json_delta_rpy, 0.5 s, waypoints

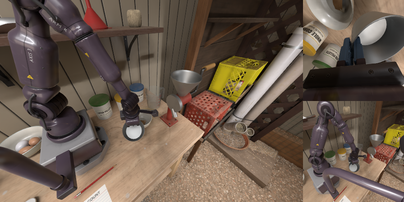R 246 -94 143, 11 31 -94, -41 -85 -33, 7. Camera 122 -412 537, 47 62 -63, 80 -60 0

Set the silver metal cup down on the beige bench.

{"arm": {"position": {"x": -20.9, "y": -23.5, "z": -49.5}, "rotation": {"roll": -19.4, "pitch": 7.2, "yaw": -5.9}, "grip": 0.00}}
